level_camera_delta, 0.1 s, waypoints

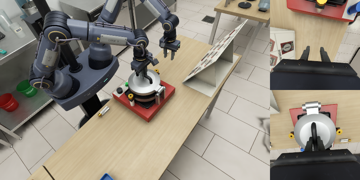R -34 652 611, 0 100 0, -66 0 -75, 16. L 124 712 806, 0 100 0, -80 0 60, 36. Base. Camera 1692, -9 78 62, 99 12 0

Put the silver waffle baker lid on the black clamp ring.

R500507499500500500485 L500500500500501500500 B501500500
